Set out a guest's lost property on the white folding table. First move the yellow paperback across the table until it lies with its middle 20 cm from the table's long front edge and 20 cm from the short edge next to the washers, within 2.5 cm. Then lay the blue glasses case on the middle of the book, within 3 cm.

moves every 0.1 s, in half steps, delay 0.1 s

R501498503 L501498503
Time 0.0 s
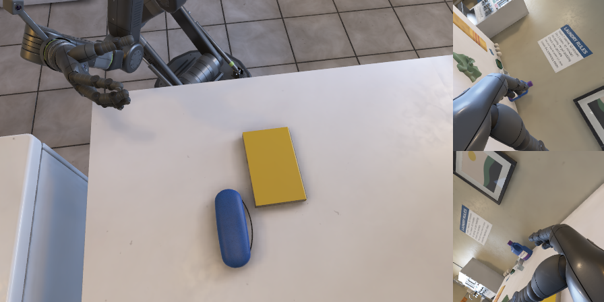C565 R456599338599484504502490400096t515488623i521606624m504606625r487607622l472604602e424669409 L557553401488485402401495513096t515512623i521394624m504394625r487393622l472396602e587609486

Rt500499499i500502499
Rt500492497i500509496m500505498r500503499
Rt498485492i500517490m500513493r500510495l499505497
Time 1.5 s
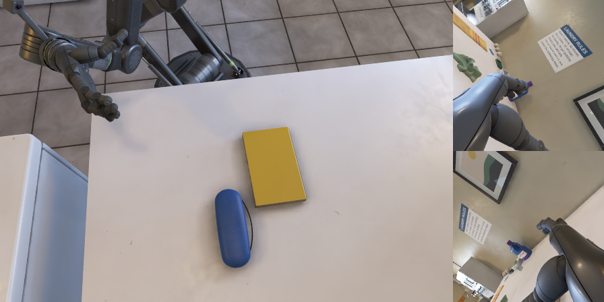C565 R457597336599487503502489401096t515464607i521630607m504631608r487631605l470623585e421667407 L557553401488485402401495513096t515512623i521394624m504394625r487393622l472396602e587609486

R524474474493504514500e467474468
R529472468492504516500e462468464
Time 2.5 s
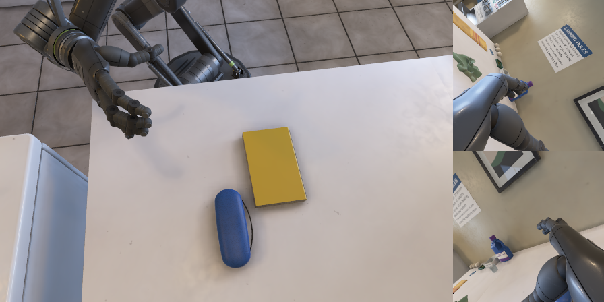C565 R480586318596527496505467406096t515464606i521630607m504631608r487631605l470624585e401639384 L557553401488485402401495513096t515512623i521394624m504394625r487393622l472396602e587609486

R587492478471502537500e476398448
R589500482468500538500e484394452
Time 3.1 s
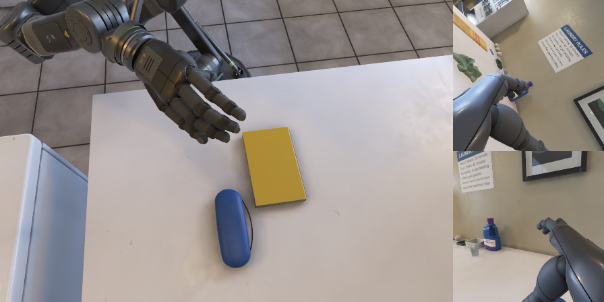C565 R506590312578560484527443422096t515464606i521630607m504631608r487631605l470624585e399605369 L557553401488485402401495513096t515512623i521394624m504394625r487393622l472396602e587609486

R578542505461484543500
R572552508463480544500
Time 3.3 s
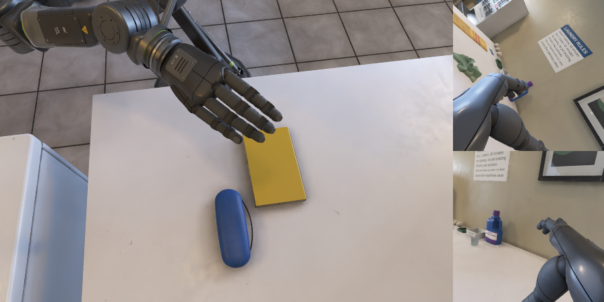C565 R514594312570568479539438432096t515464606i521630607m504631608r487631605l470624585e402593366 L557553401488485402401495513096t515512623i521394624m504394625r487393622l472396602e587609486

R564556511463478544500
R554562513465476543500e556406485 L501498503
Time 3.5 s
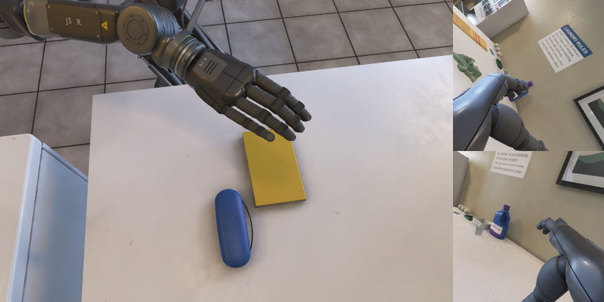C565 R521600312560576474554438443096t515464606i521630607m504631608r487631605l470624585e407582364 L557553401488485402401495513096t515512623i521394624m504394625r487393622l472396602e587609486

R546564516465474543500e563412489
R535564515468472542500e567414495
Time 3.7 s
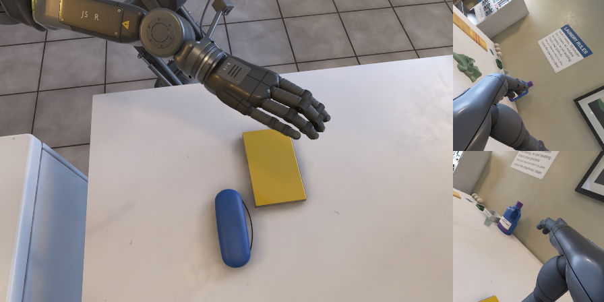C565 R526607313551581469568441456096t515464606i521630607m504631608r487631605l470624585e413573363 L557554401488485402401495513096t515512623i521394624m504394625r487393622l472396602e587609486

R525564517473472542500e570422499
R515560514475472541500e570428503
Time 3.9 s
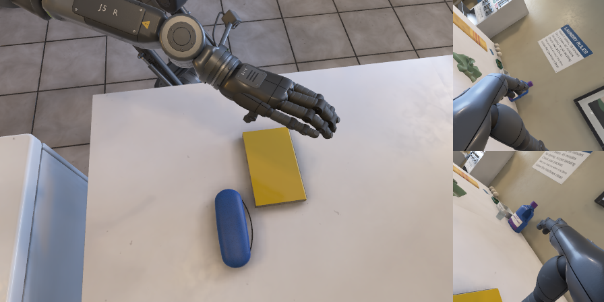C565 R529614314542584465580448470096t515464606i521630607m504631608r487631605l470624585e420565363 L557553401488485402401495513096t515512623i521394624m504394625r487393622l472396602e587609486

R507556512476474540500e570434508
R501552512480474537500e569444509
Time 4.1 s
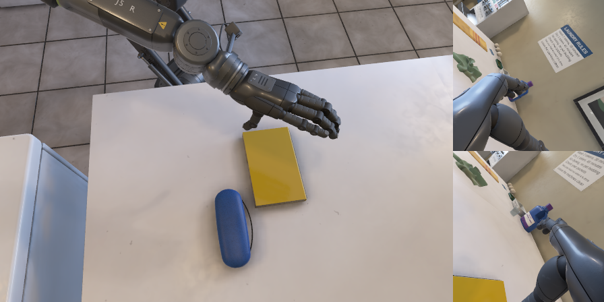C565 R530621315533586461589458482096t515464606i521630607m504631608r487631605l470624585e427558363 L557553401488485402401495513096t515512623i521394624m504394625r487393622l472396602e587609486

R497546510483476534500
R494540508484478532500
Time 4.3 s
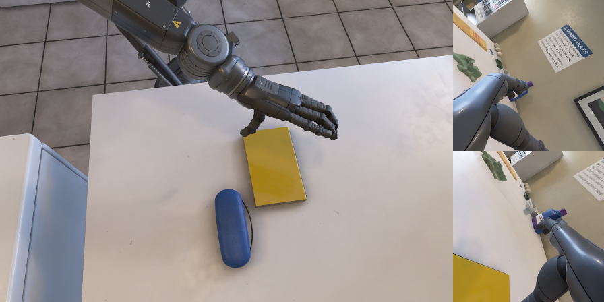C565 R530626316525587458595469493096t515464606i521630607m504631608r487631605l470624585e434553364 L557554401488485402401495513096t515512623i521394624m504394625r487393622l472396602e587609486

R490534506486482529500
R488528505489484526500
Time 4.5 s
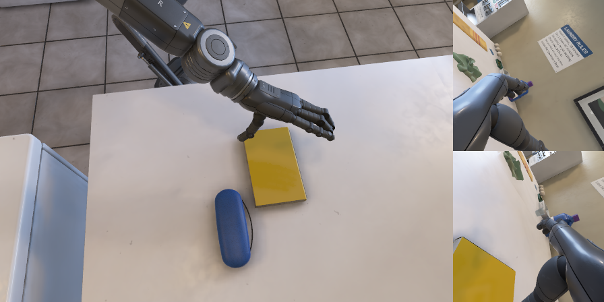C565 R529631316519587454598480502096t515464606i521630607m504631608r487631605l470624585e439550365 L557554401488485402401495513096t515512623i521394624m504394625r487393622l472396602e587609486

R489520504491486522500
R491516505493488519500
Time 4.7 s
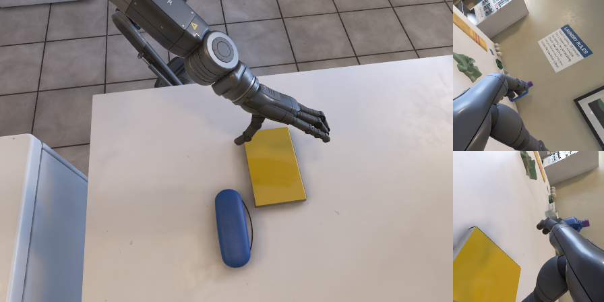C565 R528634316514587452599488508096t515464606i521630607m504631608r487631605l470624585e443547367 L557553401488485402401495513096t515512623i521394624m504394625r487393622l472396602e587609486

R492510503495492515500
R495506502497494510500
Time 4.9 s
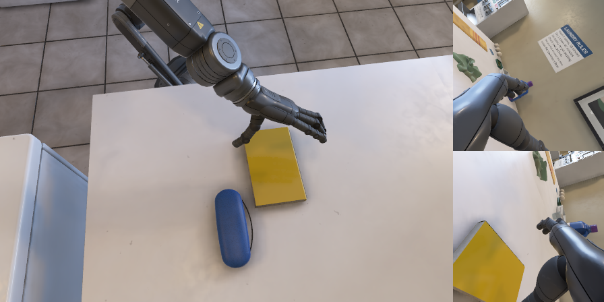C565 R527635316511586451599495512096t515464606i521630607m504631608r487631605l470624585e447546368 L557553401488485402401495513096t515512623i521394624m504394625r487393622l472396602e587609486

R496500503497498505500
hold
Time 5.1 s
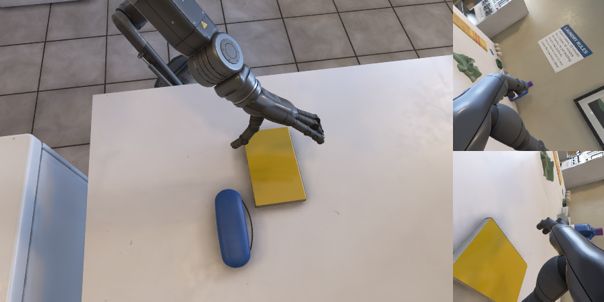C565 R526636316509586450599498514096t515464606i521630607m504631608r487631605l470624585e448545368 L557553401488485402401495513096t515512623i521394624m504394625r487393622l472396602e587609486

hold
hold
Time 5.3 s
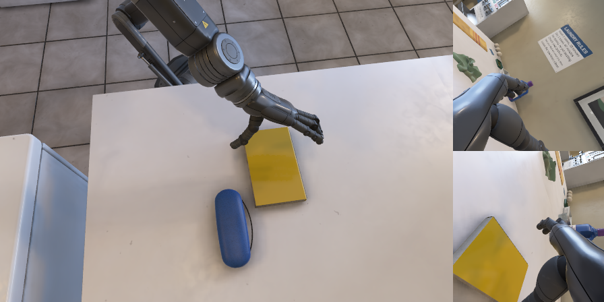C565 R526636316508586450599498513096t515464606i521630607m504631608r487631605l470624585e448545368 L557553401488485402401495513096t515512623i521394624m504394625r487393622l472396602e587609486

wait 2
R500494504
hold
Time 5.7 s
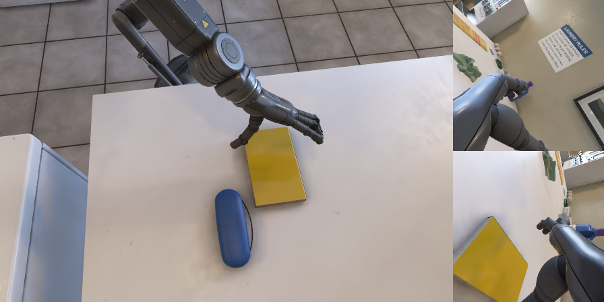C565 R526636316508586450599498513096t515464606i521630607m504631608r487631605l470624585e448545368 L557553401488485402401495513096t515512623i521394624m504394625r487393622l472396602e587609486

R500494504
hold
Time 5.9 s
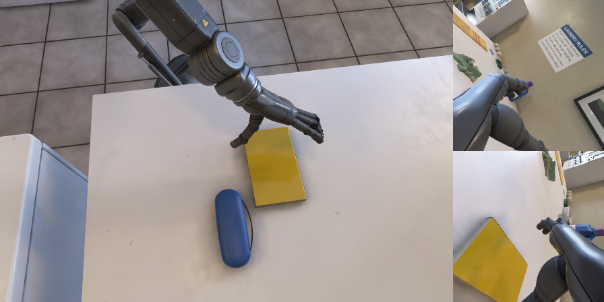C565 R526636316508586450599498513096t515464606i521630607m504631608r487631605l470624585e448545369 L557553401488485402401495513096t515512623i521394624m504394625r487393622l472396602e587609486

hold
R500506500t500500501i500497502m500498501r500498502l501498502
R502516496t500506506i500494505m500495504r500494505l502495506
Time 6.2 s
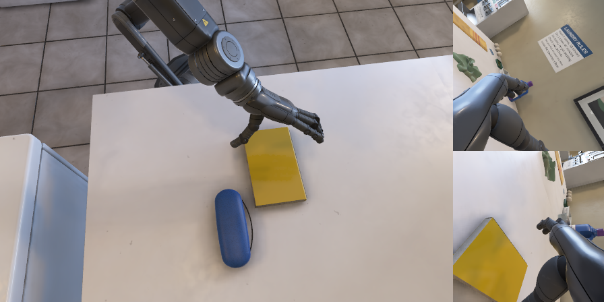C565 R526636316508586450599498513096t515464606i521630607m504631608r487631605l470623585e448545368 L557553401488485402401495513096t515512623i521394624m504394625r487393622l472396602e587609486

R504534491t500510508i500494505r500494505l502495506
R506548487t500504504i500495504m500495504r500493505l501497503
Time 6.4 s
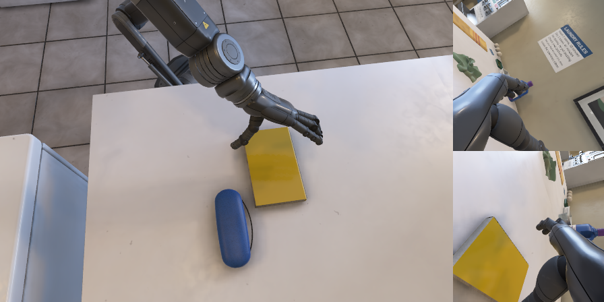C565 R527638316508586449599498513096t515467610i521626610m504628610r487628608l471619590e448548366 L557553401488485402401495513096t515512623i521394624m504394625r487393622l472396602e587609486

R506556487500498500500t500502502i500495504m500495504r500494504
R504556491i500496503m500495504r500496503
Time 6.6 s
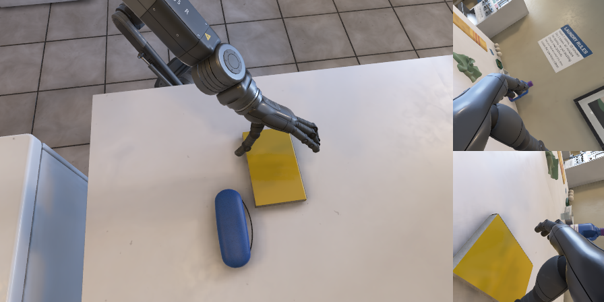C565 R527644314508586450599499513096t515471613i521623613m504625613r487624611l472617593e449553363 L557554401488485402401495513096t515512623i521394624m504394625r487393622l472396602e587609486

R502546496t500502501
R500536500t500505503i500496503m500495504r500497503l500499501
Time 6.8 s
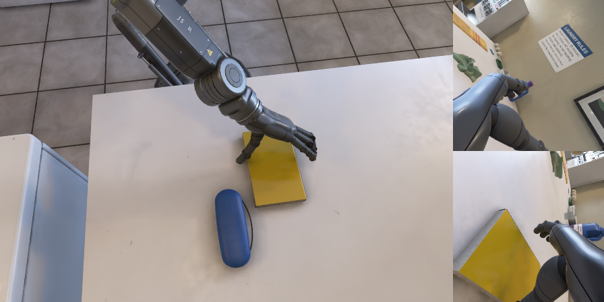C565 R528650313508586450599499514096t515471614i521620615m504622615r487621613l472616593e449558361 L557554400488485402401495513096t515512623i521394624m504394625r487393622l472396602e587609486

R500522500t500510506i500491506m500491507r500491506l500495504
R501512503t500511506i500494504m500490506r500494504
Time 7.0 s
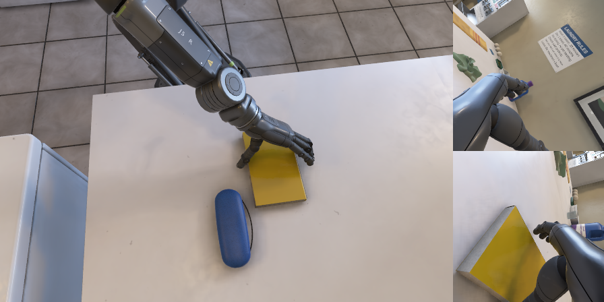C565 R528653313508586450599499514096t515474615i521619616m504619617r487620614l472616594e448561359 L557553401488485402401495513096t515512623i521394624m504394625r487393622l472396602e587609486

R501504503t500508505i500494504m500495504r500494504l500495504
Rt500504502i500499500m500500499r500495503l500495504
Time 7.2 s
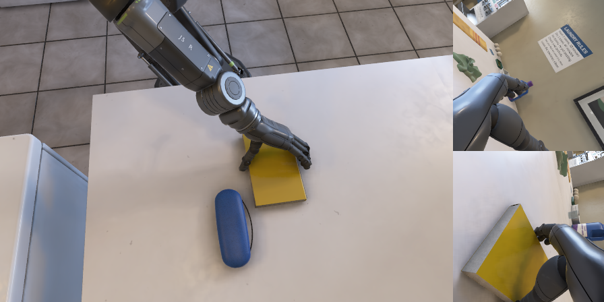C565 R528654313508586450599499514096t515479618i521614620m504612622r488614618l472611597e448561359 L557553401488485402401495513096t515512623i521394624m504394625r487393622l472396602e587609486

Rt501503500i500494502m500500499
Rt502510502i500490503m500497500
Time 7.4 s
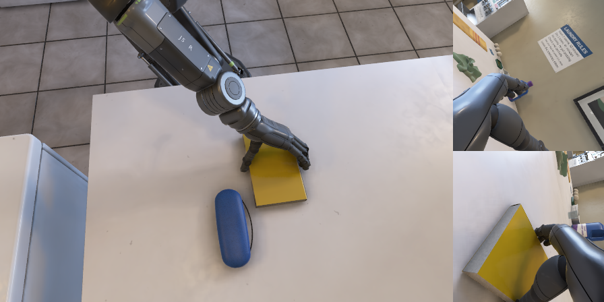C565 R528654313508586450599499514096t514480619i521614620m504613622r488611620l472609599e448561359 L557553401488485402401495513096t515512623i521394624m504394625r487393622l472396602e587609486

Rt502512503i500490504m500496501
R498498504t501512503i500489504m500493502r500498501l500498501
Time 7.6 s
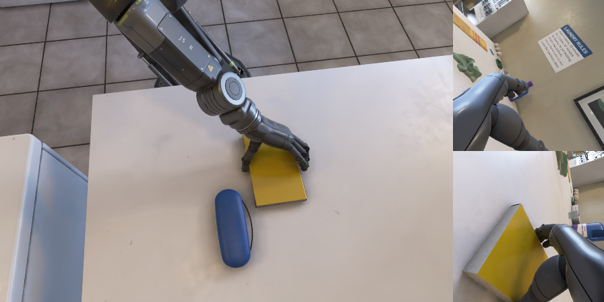C565 R528655313509586450599498514096t515483619i521611620m504611622r488610620l472607600e448562359 L557554401488485402401495513096t515512623i521394624m504394625r487393622l472396602e587609486

Rt501513504i500488505m500495502r500496501l500497502
Ri500486505m500495502r500496501l500497502
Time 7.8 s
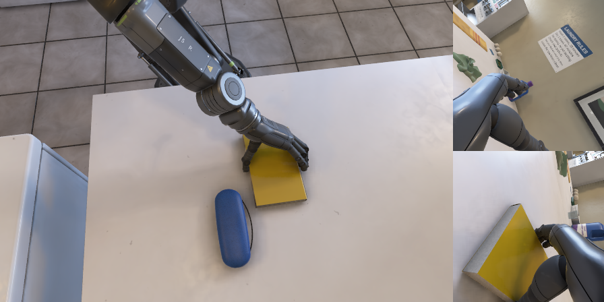C565 R528654313509586450599498514096t515485620i521612620m504609623r488609621l472606601e448562359 L557553401488485402401495513096t515512623i521394624m504394625r487393622l472396602e587609486

R501500503500500500500
Rt501513503r500499500
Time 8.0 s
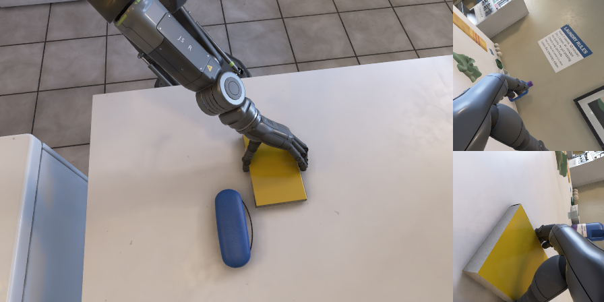C565 R528654313509586450599498514096t515484621i521612621m504608623r487607621l472604603e448562359 L557553401488485402401495513096t515512623i521394624m504394625r487393622l472396602e587609486

hold
R499500506
R497500514
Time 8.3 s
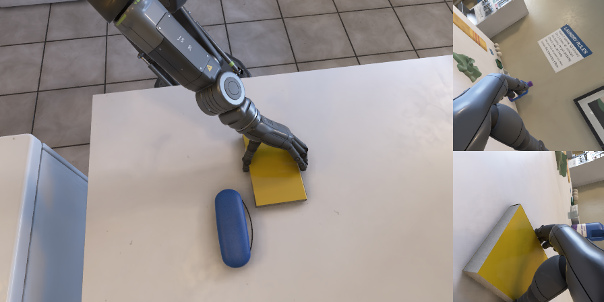C565 R528654313509586450599498514096t515485621i521612621m504608624r487608621l472603603e448561359 L557553401488485402401495513096t515512623i521394624m504394625r487393622l472396602e587609486

R495500529i500487505
R489500546
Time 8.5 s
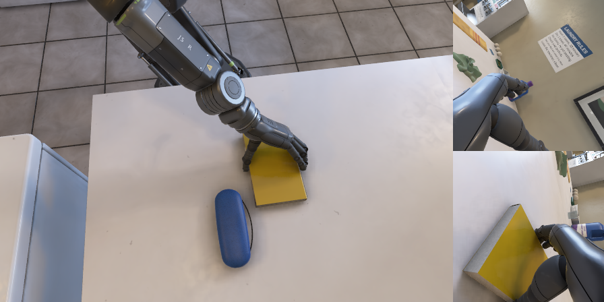C565 R528654314509586450599498514096t514485621i520612621m504608624r487608621l472603603e447561359 L557554400488485402401495513096t515512623i521394624m504394625r487393622l472396602e587609486

R479500561
R466500566t502511502i500483505
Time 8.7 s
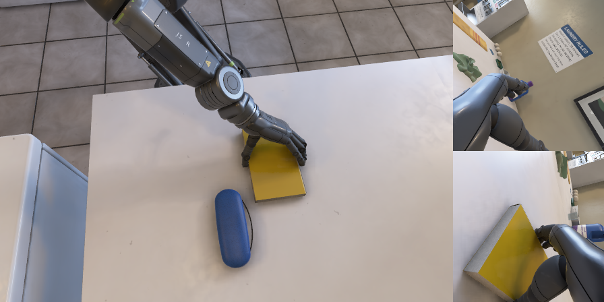C565 R527654318509586450599498514096t514486621i520614620m504609624r487608621l472603603e443561359 L557554401488485402401495513096t515512623i521394624m504394625r487393622l472396602e587609486

R450500560
R438500545t501510502i500485505r500498501e437498511
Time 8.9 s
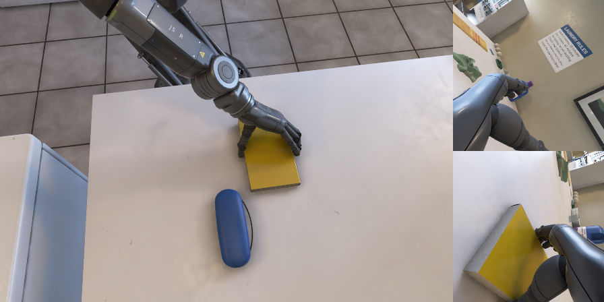C565 R523654325509586450599498514096t515486621i520613620m504609624r487608621l472603603e437561360 L557553401488485402401495513096t515512623i521394624m504394625r487393622l472396602e587609486

R430500530
R425500517
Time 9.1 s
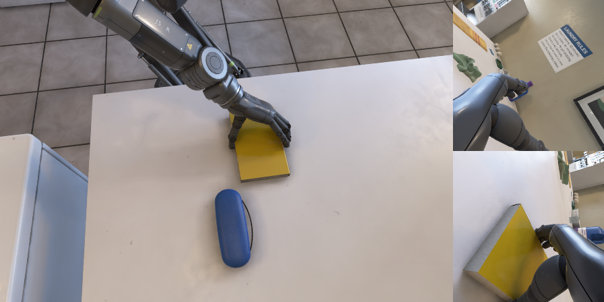C565 R516654328509586449599498514096t515486621i520612620m504609624r487608621l472603603e430560361 L557553401488485402401495513096t515512623i521394624m504394625r487393622l472396602e587609486

R420500505i500484506r500496501
R419500496
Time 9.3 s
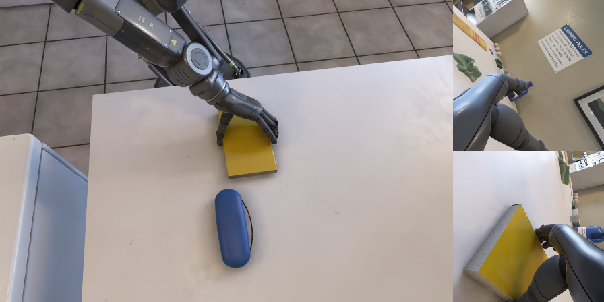C565 R509654330509586450599498514096t515486621i520613620m504609624r487608621l472603603e423560364 L557553401488485402401495513096t515512623i521394624m504394625r487393622l472396602e587609486

R420502490
R424502487t500509502i501485505r500498501
